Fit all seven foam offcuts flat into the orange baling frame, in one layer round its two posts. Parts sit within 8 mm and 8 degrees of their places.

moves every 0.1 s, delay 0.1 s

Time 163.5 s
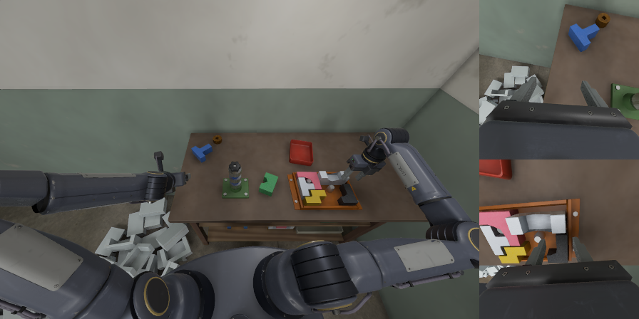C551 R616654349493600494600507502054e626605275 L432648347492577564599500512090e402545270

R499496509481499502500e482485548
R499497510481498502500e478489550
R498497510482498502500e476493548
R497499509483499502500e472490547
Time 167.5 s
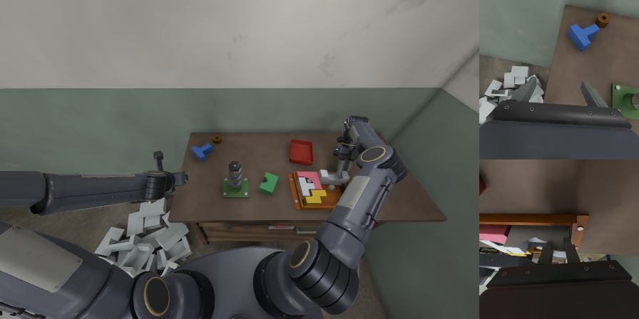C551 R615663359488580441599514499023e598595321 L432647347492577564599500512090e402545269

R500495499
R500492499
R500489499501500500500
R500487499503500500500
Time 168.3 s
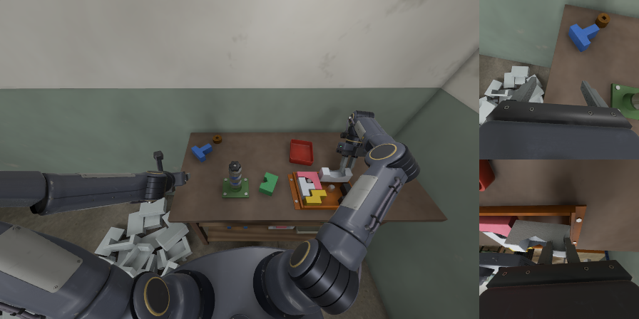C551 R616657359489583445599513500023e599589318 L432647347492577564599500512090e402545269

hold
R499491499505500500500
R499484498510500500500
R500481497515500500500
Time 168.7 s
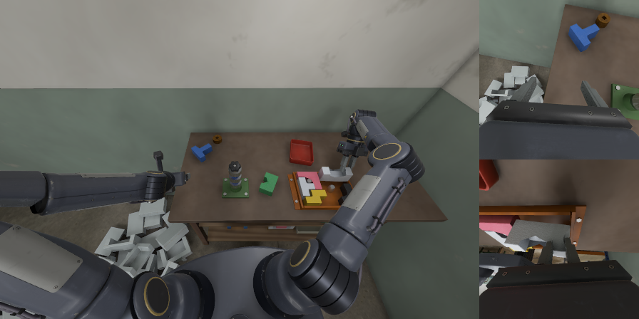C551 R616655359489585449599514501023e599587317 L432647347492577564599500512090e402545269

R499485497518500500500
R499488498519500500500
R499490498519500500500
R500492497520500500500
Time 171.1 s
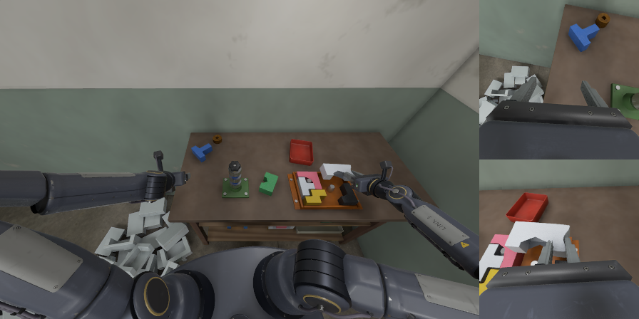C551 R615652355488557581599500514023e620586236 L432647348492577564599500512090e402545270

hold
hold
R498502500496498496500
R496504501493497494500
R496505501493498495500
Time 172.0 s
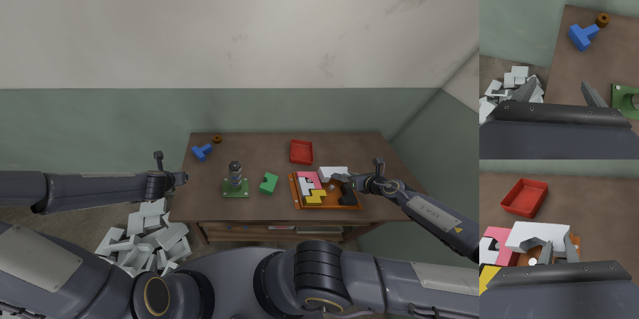C551 R615657356490566574598496517023e618578244 L432647348492577564599500512090e402545269

R499511499
R499511499
R499510499
R500509499
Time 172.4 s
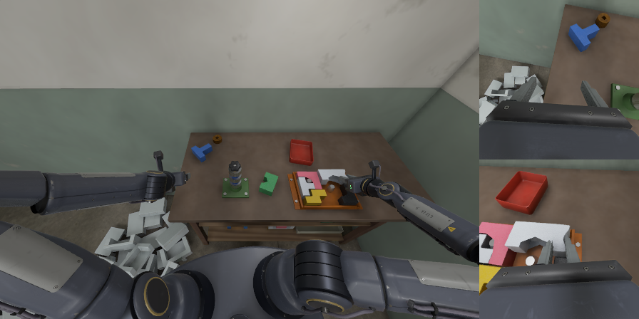C551 R614662356489567573598496518023e620580246 L432647348492577564599500512090e402545269

R500507499
R501503500501500500500
R501501500502500500500
hold
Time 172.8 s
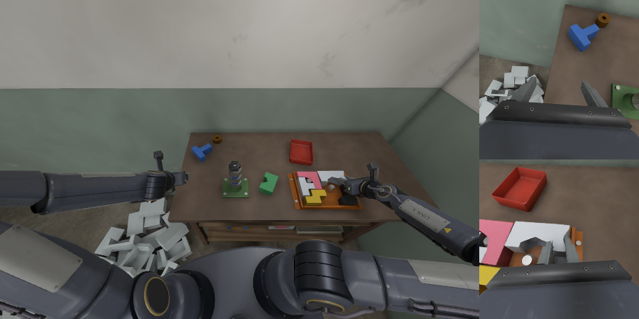C551 R615665356489566574598496518023e621583247 L432647348492577564599500512090e402545269

R500499499
hold
hold
R500500500
R499501500500500500523
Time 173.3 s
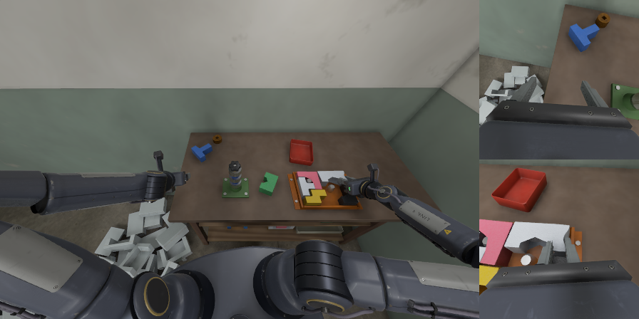C551 R615665356489566574598496518023e621584246 L432647348492577564599500512090e402545269

hold
hold
hold
hold
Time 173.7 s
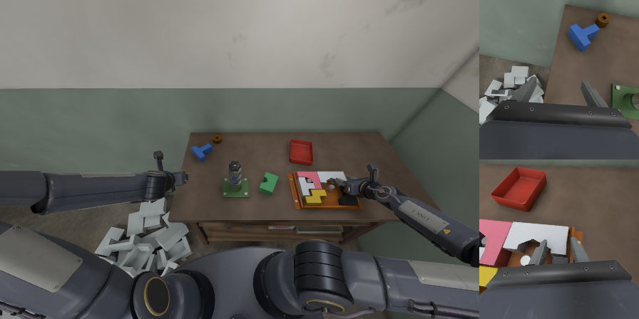C551 R615665356489566574598496518046e621584246 L432647348492577564599500512090e402545269

R500499499
R500498499
R500494499
R499487499500500499539
R496475499500501499500
R492465500499502500500
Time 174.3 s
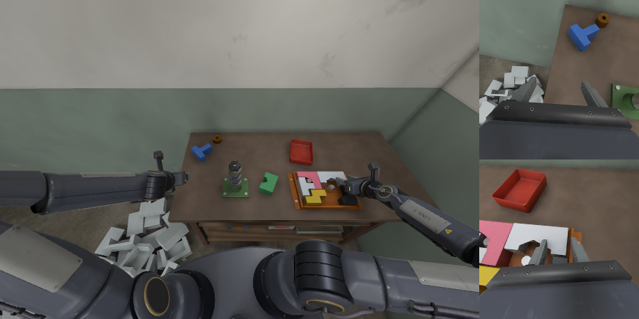C551 R615663356489566574598496518046e621583246 L432647348492577564599500512090e402545269

R480460500497504500500
R467462501494507500500
R456469502492509500500
R452476502492510500500 L499500499500500499500
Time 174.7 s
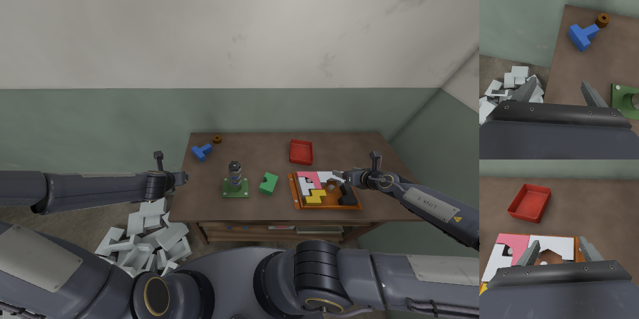C551 R608649356494569572599496512085e610563250 L432647348492577564599500512090e402545270

R460485501493509500500e446454531
R469490501495507500500e458471522 L500499499
R476494500496506501500e467481517
R476495500496505501500e471485513
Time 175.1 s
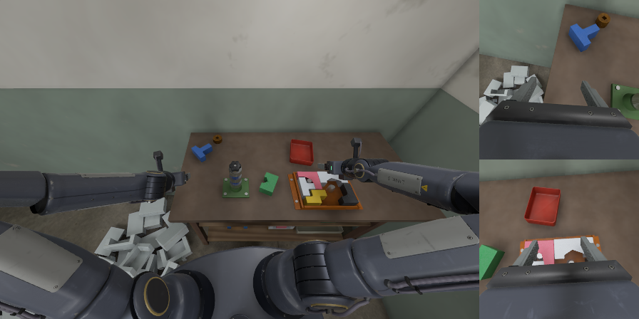C551 R591641357503576564600496500085e588542263 L433647347493577564599500512090e402545269

R473495500495506501500
R470496500495506501500
R469496501495507501500
R468498501494507502500
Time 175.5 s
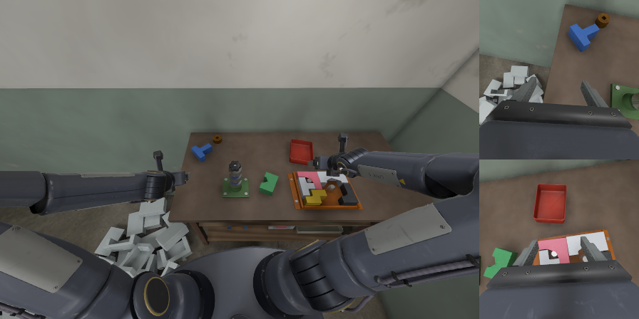C551 R581640357507581559600497492085e578537268 L433647347493577564599500512090e402545269

R458500501493509502500
R450503501492511503500
R444506501491512503500
R445510501491512504500
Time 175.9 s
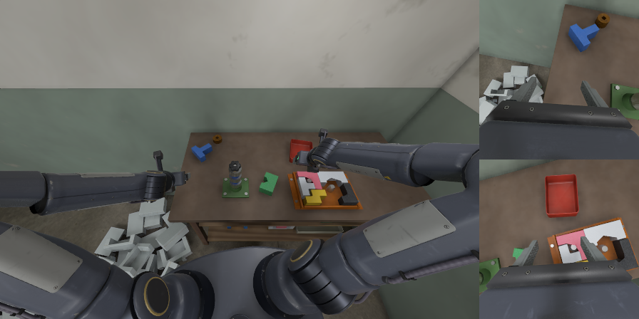C551 R564640358512586550598498479085e580539274 L433647347493577564599500512090e402545269

R446516501491512504500
R451522500492511504500
R461527500493509503500
R474527500496506502500
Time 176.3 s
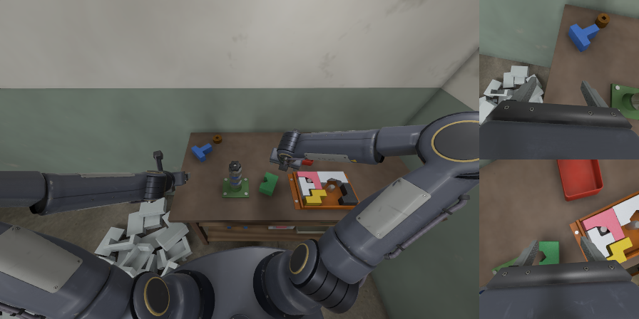C551 R542646359515592536593499463085e583548296 L433647347493577564599500512090e402545269

R485523499498503501500
R494515499499501501500
R499506499
hold
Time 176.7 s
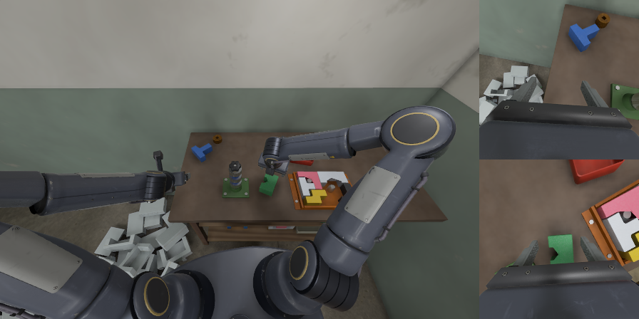C551 R534656359515594531591499458085e580555308 L433647347493577564599500512090e403545269

hold
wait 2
R501500499
R501500500
hold
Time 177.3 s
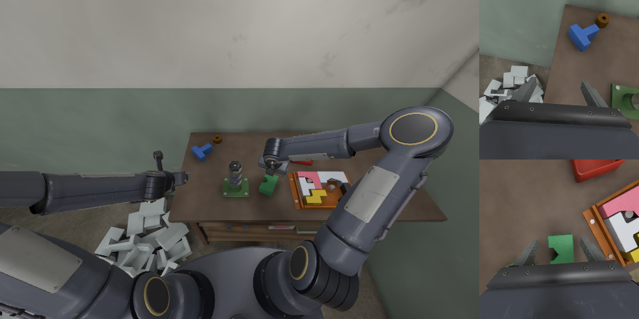C551 R534656359515594531591500458085e581555308 L433647347493577564599500512090e403545269

hold
hold
R501503500
R502508501501500500500
R503516502
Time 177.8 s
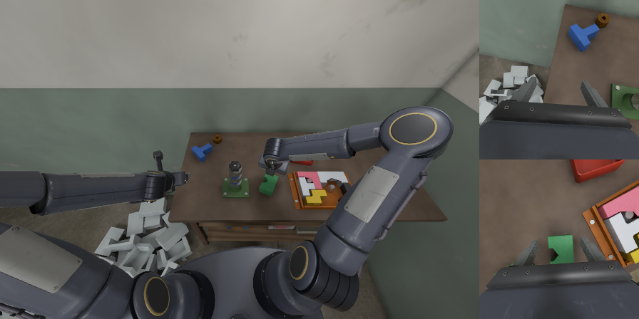C551 R535657359515594531591500458085e581556309 L433647347493577564599500512090e403545269

R502521502
R502523501
R500522500
R500516499
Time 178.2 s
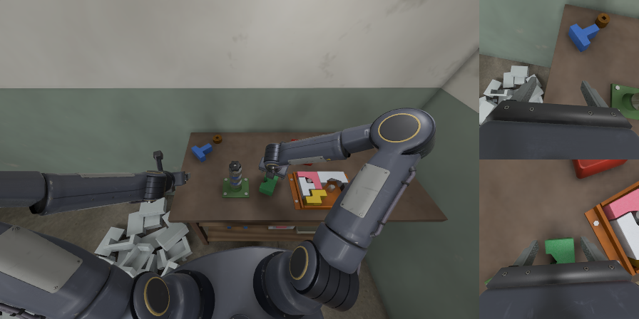C551 R536665360515594531591500458085e580560313 L433647347493577564599500512090e403545269

R500510499
R500505499500501500500
R500501499
hold
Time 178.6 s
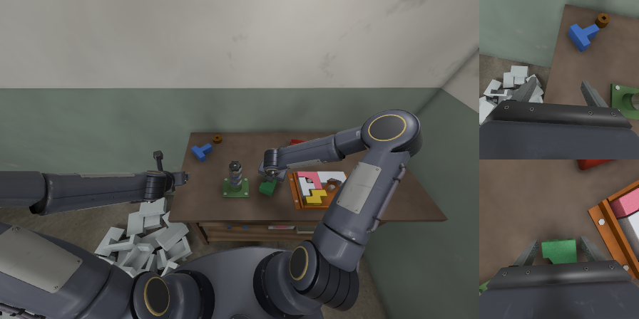C551 R536670360515594531591500458085e580563317 L433647347493577564599500512090e403545269

R501499499500500500460
R500499499500500500460
R500499499501500500460
hold
hold
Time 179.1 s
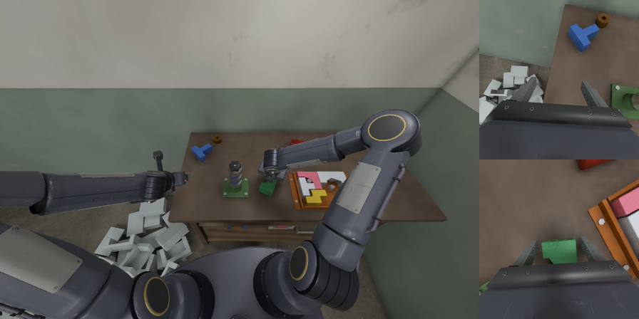C551 R536670360515594532591500457078e580563317 L433647347493577564599500512090e403545269

R500499499500500500471
hold
hold
hold
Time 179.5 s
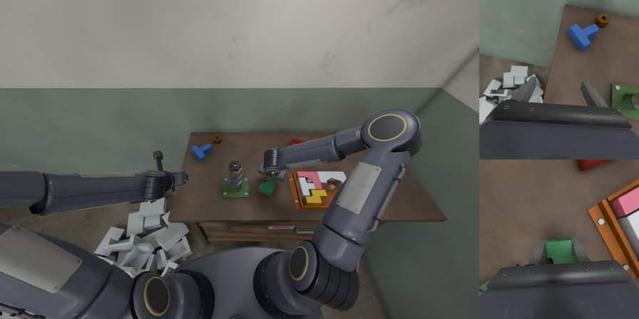C551 R536670360515594532591500458047e580563317 L433647347493577564599500512090e403545269

R500500499500500500492
hold
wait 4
R500493499
R502486499
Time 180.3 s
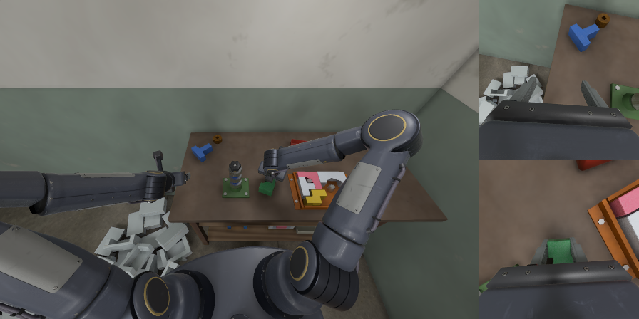C551 R536670360515594532591500458041e580563317 L433647347493577564599500512090e403545269

R512477498500498500500
R524472497499495501500
R536473496498493501500
R545479495497491501500
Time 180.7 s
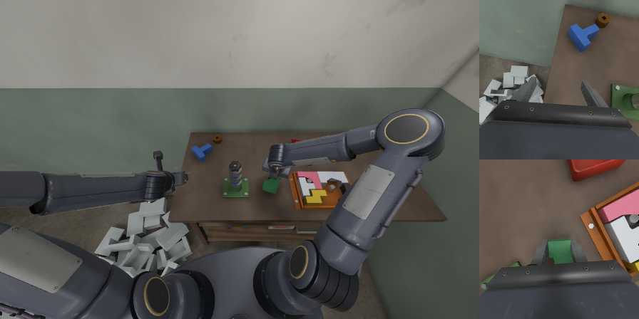C551 R541662360513594532592500460041e583556308 L433647347493577564599500512090e403545269

R549485495496490501500
R551488495497490501500e517491463
R552492494497490501500e516495467
R554494494497490501500
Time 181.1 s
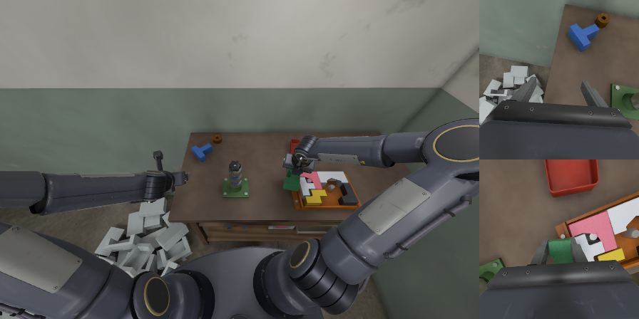C551 R560655358508596528596500473041e590550291 L433647347493577564599499512090e402545269

R553496494496490500500
R552498494496489500500
R552500494497489500500
R552502494497490500500
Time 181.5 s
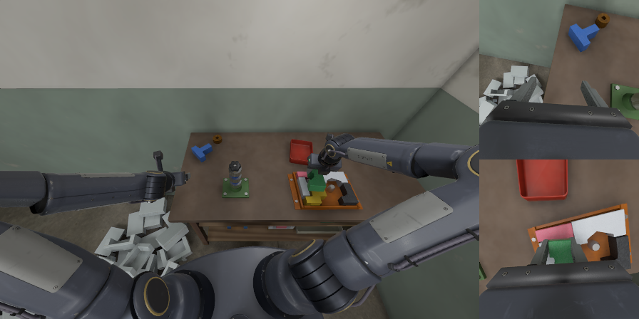C551 R582654356503597524599501487041e595550280 L432647347493577564599500512090e402545269

R545505494497491500500
R537506495497492500500
R524507496498495499500
R513506498499497499500
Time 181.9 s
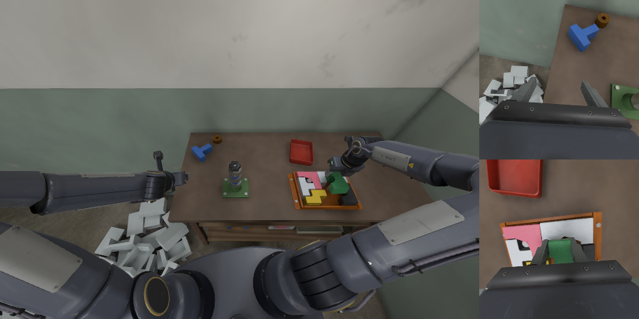C551 R601655354499598520600501500041e602555276 L432647347493577564599500512090e402545269

R505504498
hold
R499499499
hold
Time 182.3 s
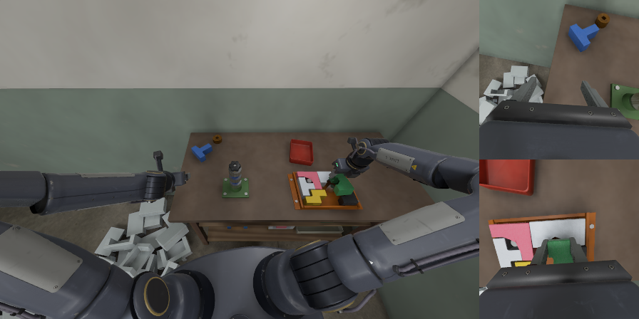C551 R604658354499598519600501502041e604557276 L432647347493577564599500512090e402545269

hold
hold
hold
R499499499
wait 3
R499501498500501500500
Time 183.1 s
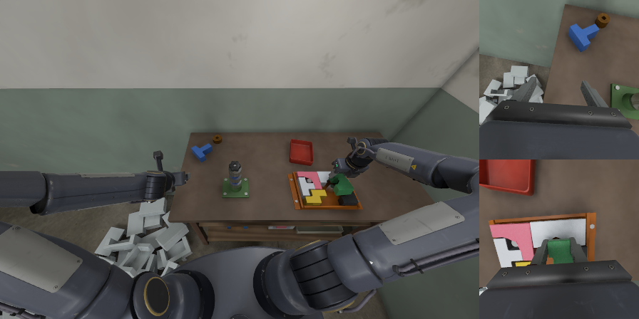C551 R604657354499598519600500502041e604557277 L432647347493577564599500512090e402545269

R498504497500502500500
R498506497
R498508498
R499506500
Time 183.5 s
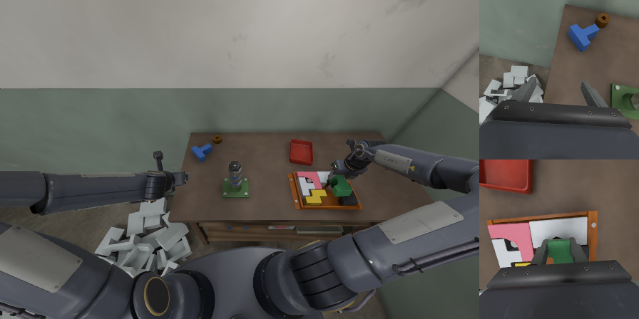C551 R604660353500598519600500500041e604558277 L432647347493577564599500512090e402545269

R500504501
R501501503
R501500504
R501499505
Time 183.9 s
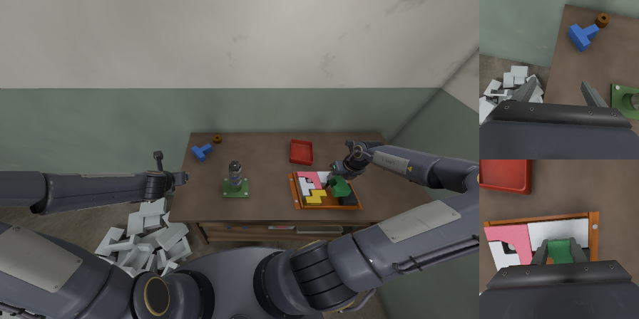C551 R604661354500598519600500500041e605559278 L432647347493577564599500512090e402545269

R502499504501500500500
R501499503504500500500
R500499501506500500500
R500500499508500500500
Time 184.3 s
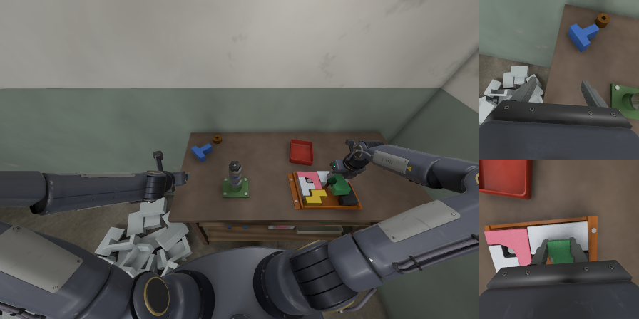C551 R604662356499598522600501500041e606560279 L432647347493577564599500512090e402545269

R500500499510500500500
R500500498511500500500
R499500498511500500500
R499500498509500500500
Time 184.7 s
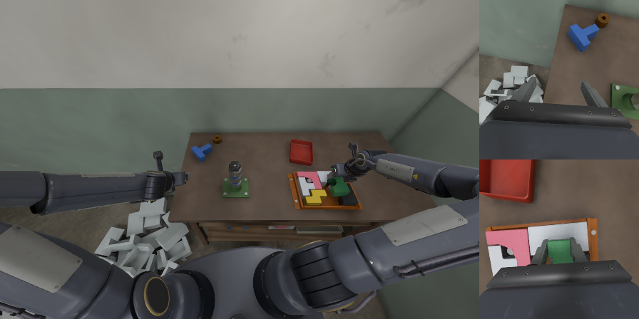C551 R605662356499594535600501500041e605558274 L432647347493577564599500512090e402545269

R500500499506500500500
R500499499503500500500
hold
hold
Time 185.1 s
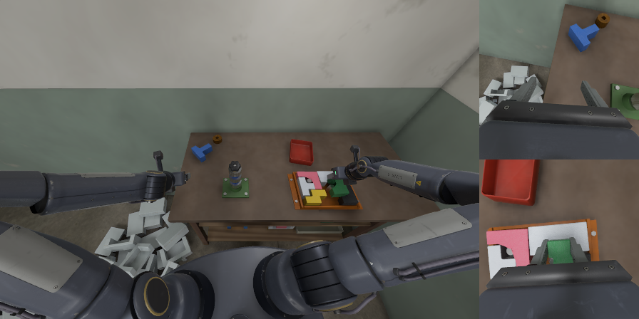C551 R605662356499591542600501500041e605557272 L432647347493577564599500512090e402545269

hold
R500500499500500500536
hold
hold
hold
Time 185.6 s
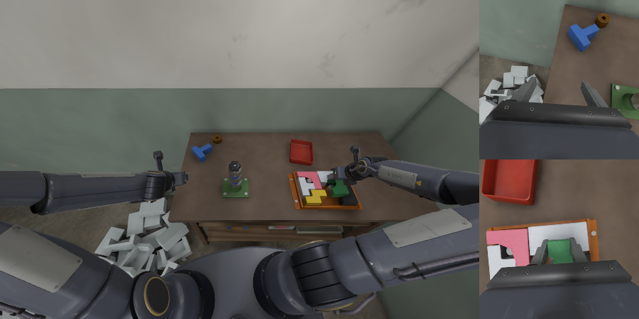C551 R605662356499591542600501500041e605557272 L432647347493577564599500512090e402545269

R499499499
hold
R500499499
hold
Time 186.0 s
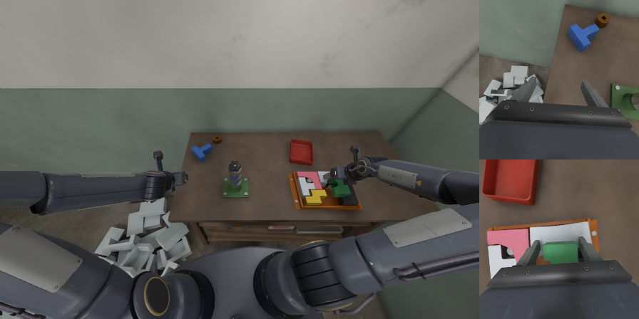C551 R604662356499591542600501500077e605557272 L432647347493577564599500512090e402545269

R501497499499500499500
R501493499496500499500
R500489499492500499500e499500502
R499486499488500500500e499501506
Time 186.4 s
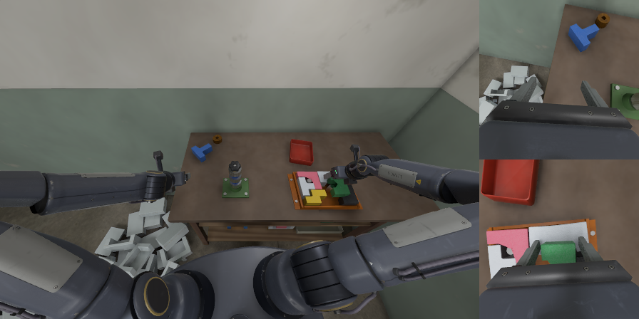C551 R605661356500592540600500500077e605557272 L432647347493577564599500512090e402545269

R499485498484500500500
R499485497483500500500
R499489497484500500460
R499493496486500500460
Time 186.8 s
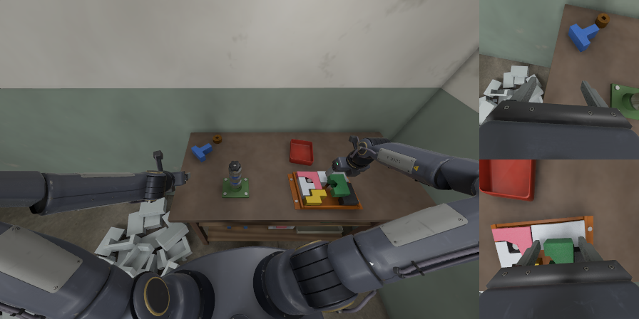C551 R605655355500598520600500500077e604557276 L432647347493577564599500512090e402545269

R499497496490500500460
hold
R500500499499500500461
R500500499
